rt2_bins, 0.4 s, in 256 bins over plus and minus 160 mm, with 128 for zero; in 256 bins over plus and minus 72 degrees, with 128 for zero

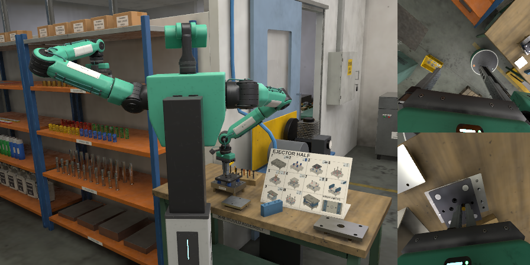R 459 -142 115, 0 -1 -100, 68 74 0, 10. L 301 504 642, 0 0 -100, 0 -100 0, 110. Base. Camera -1424 -196 773, 97 11 -22, 10 -99 -4

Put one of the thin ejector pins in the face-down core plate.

0 128 128 121 128 128 128 255 128 128 128 128 128 128 0 128 128 128
